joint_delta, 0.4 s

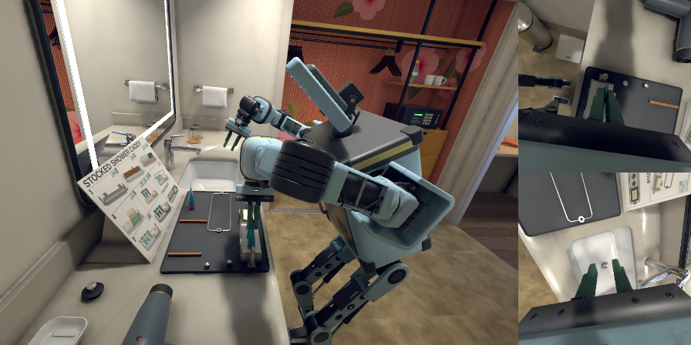R joints 126 76 -75 124 -93 92 -39, 459 -361 209, 41 0 -91, 91 -5 41, 28. L joints 142 19 -108 115 -74 97 -3, 402 124 125, 3 41 -91, 100 -5 1, 6. Torso joints 403. Base. Camera 509 704 567, -17 -90 -41, -99 15 8

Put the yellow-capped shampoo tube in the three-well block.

L492499495502491494504495 B500500500
